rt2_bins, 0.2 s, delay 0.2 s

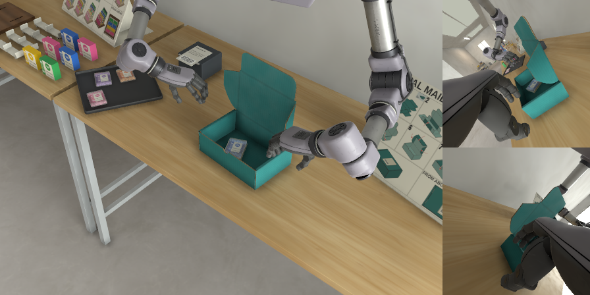R 88 -217 942, -10 27 -96, -34 90 28, 65, tips 15 7 124, 24 87 125, 5 86 125, -14 87 122, -36 87 110. L 265 164 987, -10 -24 -97, 35 90 -26, 52, tips 15 -13 124, 23 -80 126, 5 -80 125, -14 -81 122, -35 -81 109. Base. Camera 1239 415 1915, -67 -31 -67, -42 91 0

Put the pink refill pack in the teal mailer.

0 130 91 124 125 126 140 83 128 128 128 128 128 128 128 128 128 128 128 128 128 128 128 128 128 128 128 128 128 117 128 128 128 128 128 128 128 128 128 128 128 128 128 128 128 128 128 128
